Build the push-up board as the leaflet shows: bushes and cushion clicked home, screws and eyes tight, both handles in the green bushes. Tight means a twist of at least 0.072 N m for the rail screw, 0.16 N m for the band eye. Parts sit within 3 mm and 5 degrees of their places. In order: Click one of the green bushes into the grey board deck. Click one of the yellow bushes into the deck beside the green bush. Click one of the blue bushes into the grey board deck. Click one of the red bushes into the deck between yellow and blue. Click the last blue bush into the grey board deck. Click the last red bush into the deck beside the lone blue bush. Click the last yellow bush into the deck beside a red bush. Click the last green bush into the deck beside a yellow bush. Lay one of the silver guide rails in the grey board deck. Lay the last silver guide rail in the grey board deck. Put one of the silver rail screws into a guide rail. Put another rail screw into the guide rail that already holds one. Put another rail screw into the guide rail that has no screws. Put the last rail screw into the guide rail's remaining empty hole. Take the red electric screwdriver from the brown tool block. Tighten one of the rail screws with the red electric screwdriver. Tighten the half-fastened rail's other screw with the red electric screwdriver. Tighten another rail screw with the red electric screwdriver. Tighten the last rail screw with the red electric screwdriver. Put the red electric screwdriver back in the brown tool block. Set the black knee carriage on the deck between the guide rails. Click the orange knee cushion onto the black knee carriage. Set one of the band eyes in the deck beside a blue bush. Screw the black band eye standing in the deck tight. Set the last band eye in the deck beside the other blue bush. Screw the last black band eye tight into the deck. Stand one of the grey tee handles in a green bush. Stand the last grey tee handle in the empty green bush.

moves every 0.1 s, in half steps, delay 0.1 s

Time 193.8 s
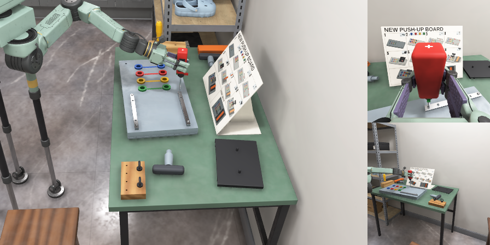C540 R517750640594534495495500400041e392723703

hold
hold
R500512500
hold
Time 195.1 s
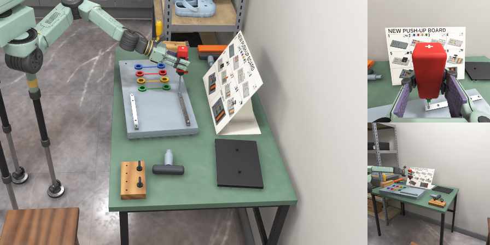C540 R517748641594535499499500400041e393720702

R502496496
R505480472
R509466443500502500500e536474475
R513472413e557474462
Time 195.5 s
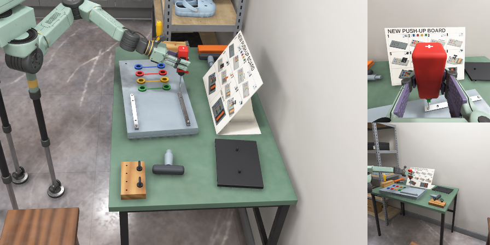C540 R517747639594535499499500400041e394720701

R516488395500502500500e573488454
R518500388502504499500e580496446
R518502385e579498441
R518502388499504498500e576500435
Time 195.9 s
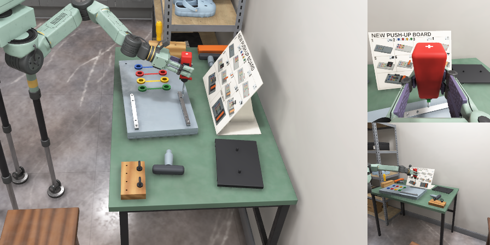C540 R521744619594535497497500400041e408717692

R516504389e572504434
R517512399500504500500e564508436
R513518413e553512442
R507514450500502500500e530510467
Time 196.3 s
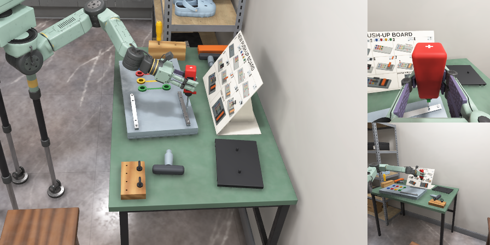C540 R524745596594535495495500400041e423717678

R502508480e511506488
hold
hold
hold
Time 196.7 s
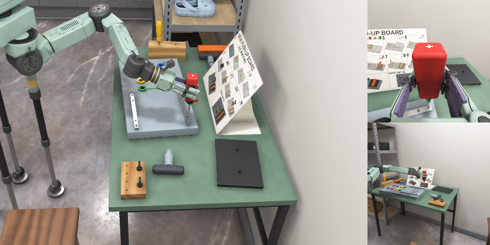C540 R526748590594535494494500400041e427719674

R498498501
hold
hold
hold
R498498501
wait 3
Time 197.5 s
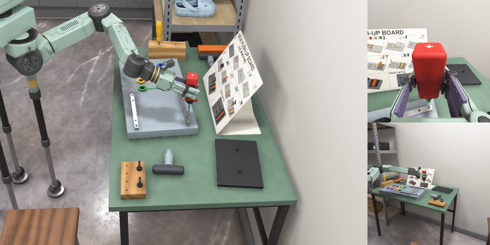C540 R525747590594535494494500400041e427719674

R499502498499500498500
R500506497
R499508498
R500508500
R498510501
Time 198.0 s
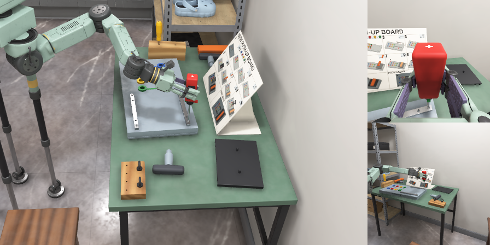C540 R525749590594534494494500400041e427720674

R500512500500500500500
R500514500
hold
hold
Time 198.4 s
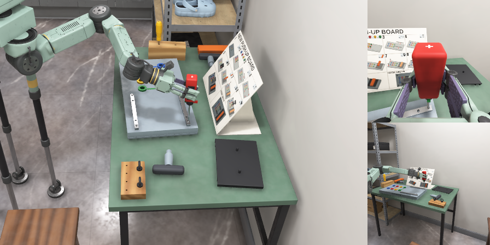C540 R525749590594533494494499400041e427721674

hold
hold
hold
hold
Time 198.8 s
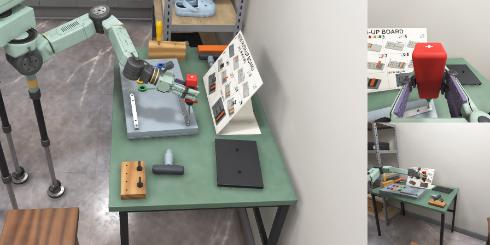C540 R525749590594533494494499400041e427721674

hold
R500514500
hold
hold
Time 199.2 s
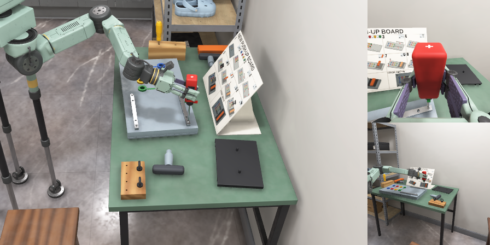C540 R525749590594533494494499400041e427721674

hold
hold
hold
hold
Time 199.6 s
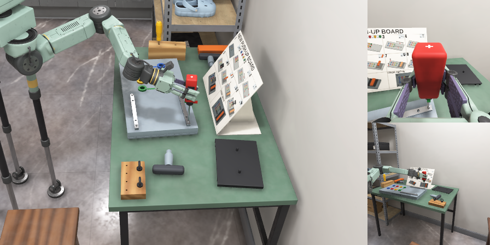C540 R525749590594533494494499400041e427721674

hold
hold
R501514502
hold
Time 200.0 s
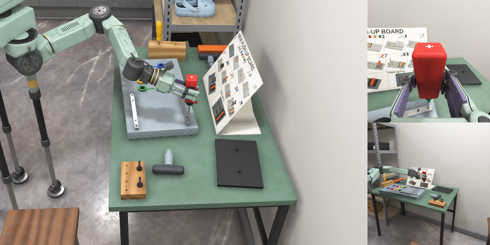C540 R525750590594533494494499400041e427721674

hold
hold
R502514499
hold
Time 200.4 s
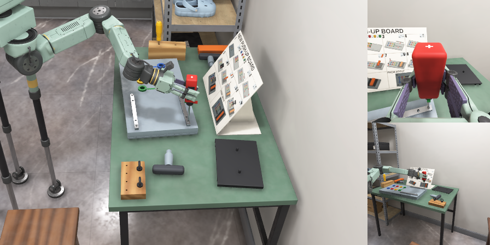C540 R525750590594533494494499400041e427721674

hold
hold
hold
hold
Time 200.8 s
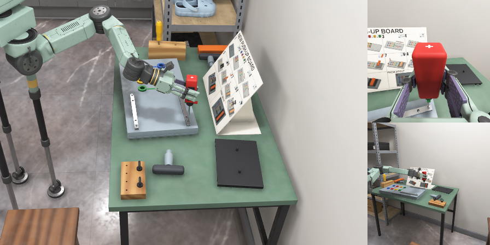C540 R525750590594533494494500400041e428721674

hold
hold
hold
hold
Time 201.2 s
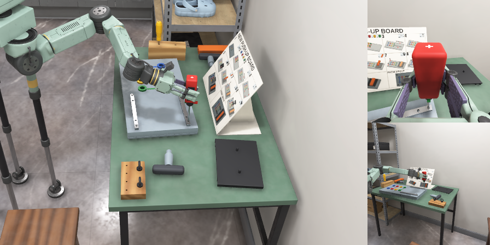C540 R525750590594533494494500400041e428721674

R501514502
hold
hold
hold
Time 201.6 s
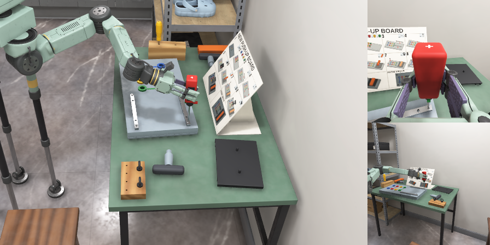C540 R525750590594533494494499400041e428722674

hold
hold
hold
R500512500
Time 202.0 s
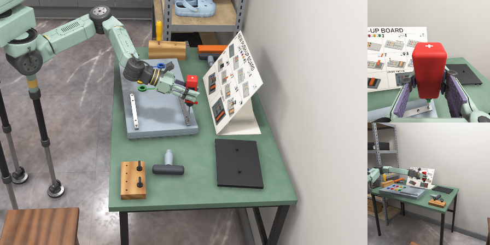C540 R525750590594533494494499400041e428722674

hold
hold
hold
hold
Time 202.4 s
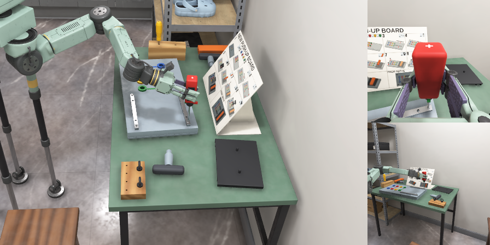C540 R525750590594533495495499400041e428722674

hold
hold
hold
hold
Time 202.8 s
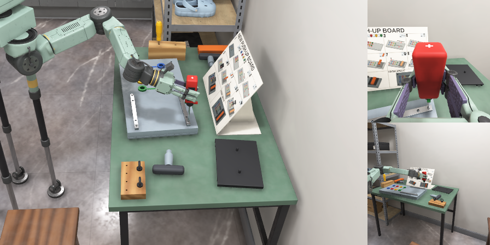C540 R526750590594533496496499400041e428722673

R500506500501500502500
R500498500501494502500
R500490500501494502500
R498484501
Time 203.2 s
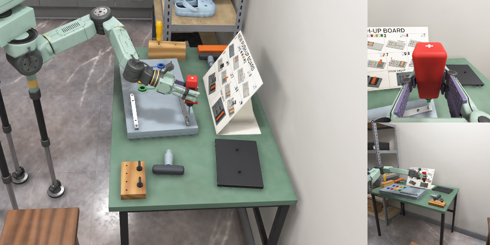C540 R526750590594533498498499400041e429722673

R498482501
hold
hold
hold
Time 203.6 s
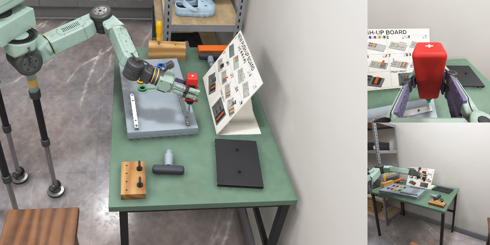C540 R526748590594534499499500400041e429720672

R469480495500498500500e493478501
R437466490500496500500e487464503
R408470484500494500500e487466503
R394488483500492500500e493476498
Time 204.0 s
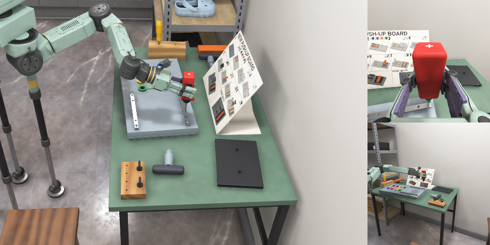C540 R520745589594533500500500400041e427717672

R387502481500492500500e498480491
R381502480500492500500e503480485
R384502483501490502500e509482477
R386506483501490502500e516484466
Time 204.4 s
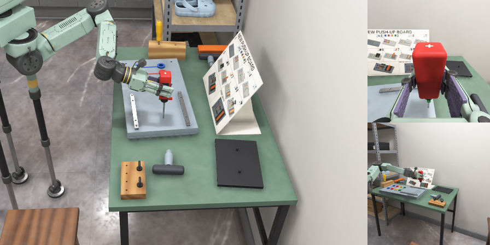C540 R497744585594533504505500400041e426712672

R395512481500492500500e520488459
R411518484500492500500e525494458
R445516491e518500469
R479510497e508502485
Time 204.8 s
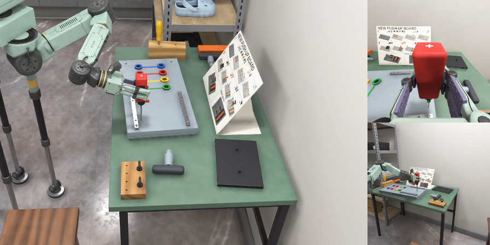C540 R476746582594533509510500401041e430710665

R497506500e503502497
hold
hold
hold
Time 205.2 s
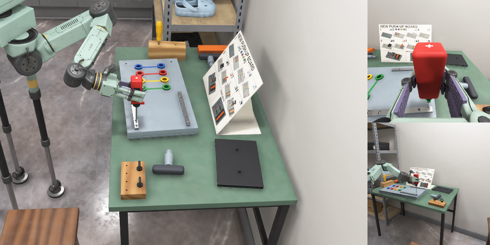C540 R473748582594534511511500401041e431710663

R498502501499500498500
R498506501
R500508500500500497500
R500508500
R500510500
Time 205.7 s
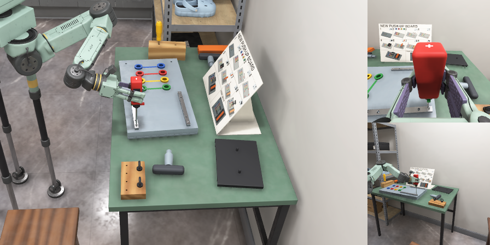C540 R473749582594533510511499401041e431711663

R501514502
R501514502
hold
hold
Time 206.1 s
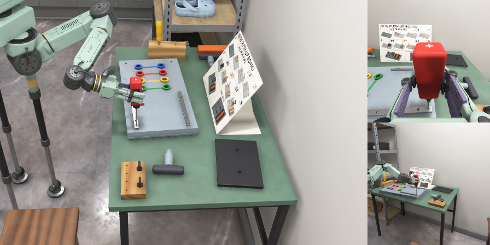C540 R473749582594532510511499401041e432711662

R503514500
hold
hold
R503514500
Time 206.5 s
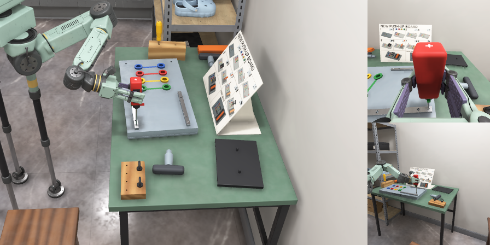C540 R473749582594532510511499401041e432712662

hold
hold
hold
hold
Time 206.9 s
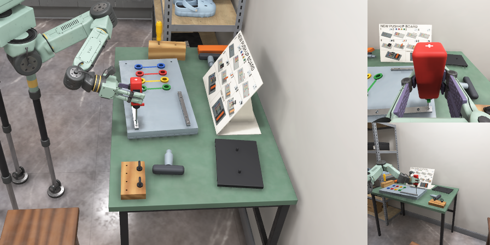C540 R473749582594532510511499401041e432712662

hold
hold
hold
R501512502
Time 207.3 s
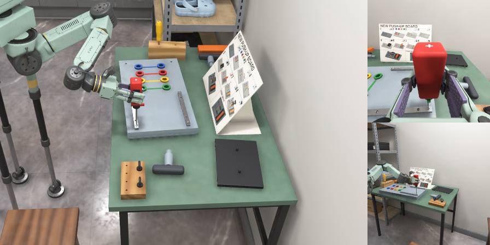C540 R473750582594532510511499401041e432712662

hold
R503512500
R503512500
hold
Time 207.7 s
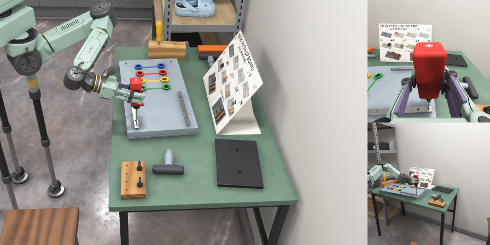C540 R473750582594532510511499401041e432712662

hold
hold
hold
hold
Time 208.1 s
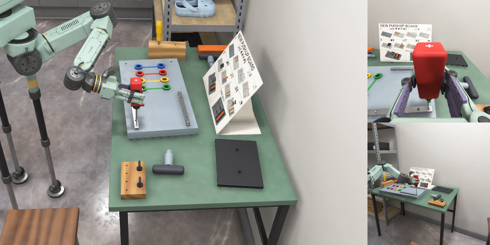C540 R473750582594532510511499401041e432712662

hold
hold
R503512500
hold
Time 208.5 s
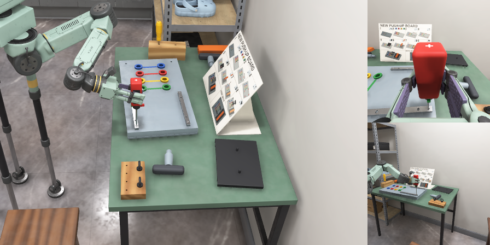C540 R473750582594532510511499401041e432712662

hold
hold
hold
R500510500
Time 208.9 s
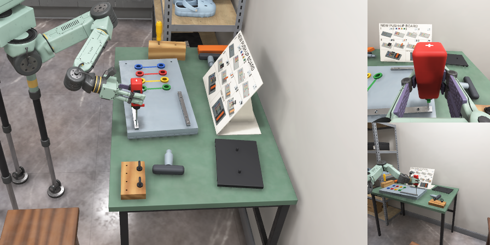C540 R473750582594532511512499401041e432712662

hold
hold
hold
hold
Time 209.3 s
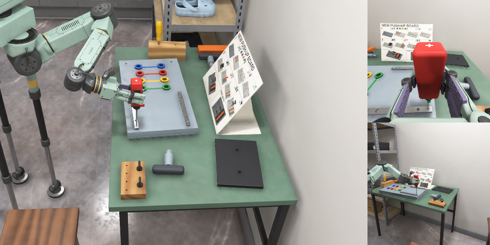C540 R473750582594532512513499401041e433712661

hold
R500512500
hold
hold
hold
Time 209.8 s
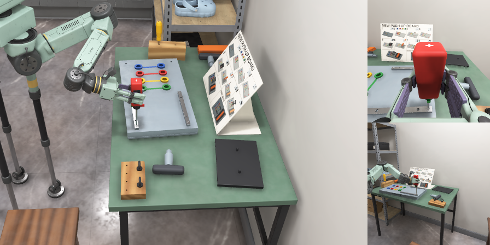C540 R473750582594532512513499401041e433712661

hold
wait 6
R503506500501498502500
R501500502501492502500
R501492502
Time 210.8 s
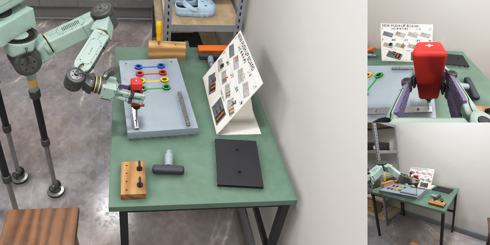C540 R473750582594532513514499401041e433712661

R500484500
R498484501
hold
hold
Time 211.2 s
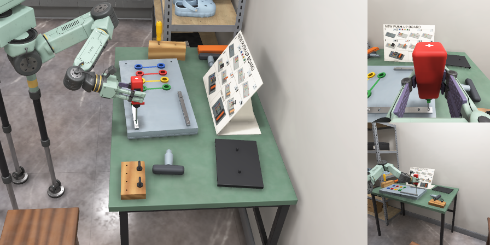C540 R473748582593532515516499401041e433711660

hold
R515480508500514500500
R531466521501530502500
R534472547501544502500e409554656
R524490566500554500500e377620683
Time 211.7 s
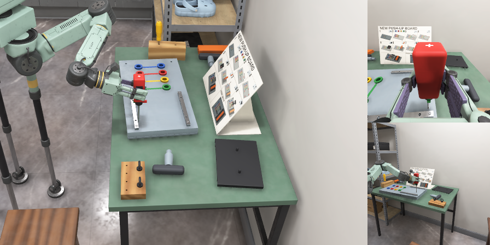C540 R477745584594533507507500400041e427710669

R511498569499562498500e339632678
R495496559499566498500e317590639
R480496551499566498500e317550597
R476496549499562498500e334514564
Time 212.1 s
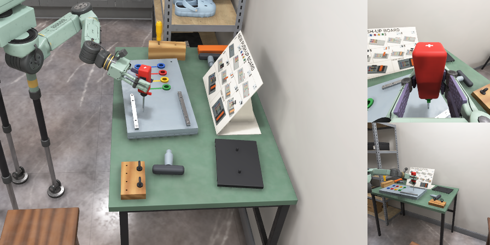C540 R479745596589534469467500406041e399731701

R481494540497546497500
R492490522
R498496504499506498500
hold
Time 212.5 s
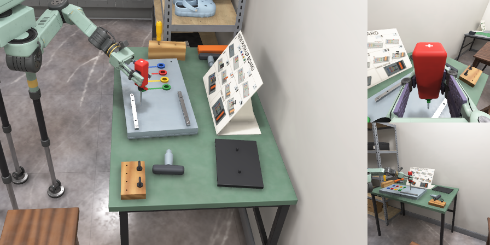C540 R476744603575533443440500420041e375731710

hold
hold
Re503520503
Re510546502
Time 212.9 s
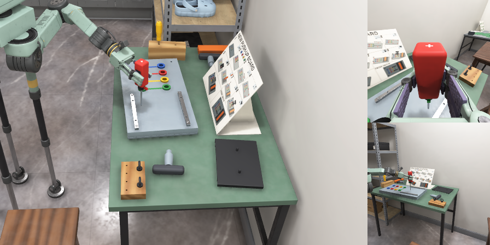C540 R476744603575532442439500421041e374731710

Re517566499
Re517576499
Re519580494
Re521574488
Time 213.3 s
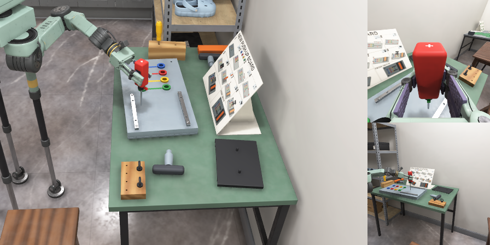C540 R476744603575532442439500421041e377743710

Re515556490
hold
hold
hold
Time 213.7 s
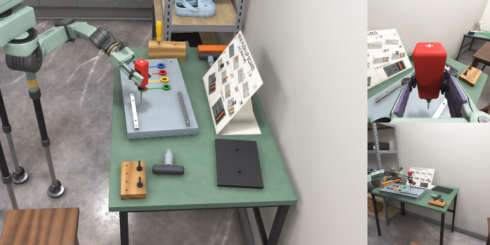C540 R476744603575532442439500421041e380754708

hold
hold
R490500519501518502500e467500510
R481500540501534502500e447526508
R477496556498544501500e462576493
